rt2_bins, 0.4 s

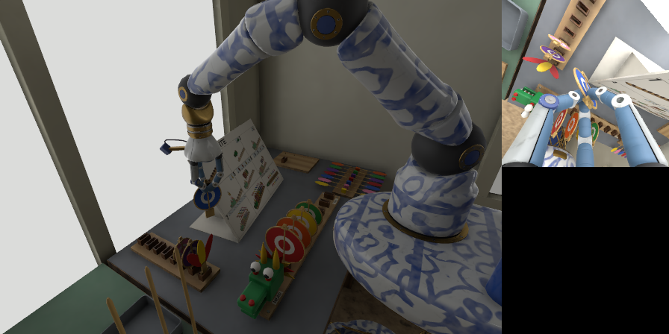R 550 148 224, 1 0 -100, 10 -99 0, 1, tips 0 -8 145, 10 5 147, -6 2 146. Base. Camera 114 580 592, 50 -73 -46, -84 -54 -4

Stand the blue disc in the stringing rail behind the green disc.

0 83 65 139 129 127 69 254 128 128 128 128 128 128 128 128 128 128 128 128
